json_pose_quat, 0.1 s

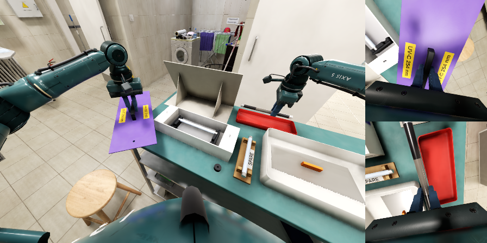R 577 -379 128, 7 -3 -100, 92 -39 8, 15. L 516 240 163, 1 0 -100, -32 95 0, 14. Base. Camera 113 5 466, 74 5 -67, 6 -100 0
{"right": {"position": [0.577, -0.379, 0.128], "rotation": [0.035, 0.834, 0.550, 0.021], "gripper": 0.015}, "left": {"position": [0.516, 0.240, 0.163], "rotation": [0.003, -0.164, 0.986, -0.002], "gripper": 0.014}, "base": [0.000, 0.000, 0.000]}

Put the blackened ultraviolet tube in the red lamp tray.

{"right": {"position": [0.604, -0.419, 0.116], "rotation": [0.047, 0.832, 0.553, 0.028], "gripper": 0.010}, "left": {"position": [0.515, 0.240, 0.165], "gripper": 0.000}}
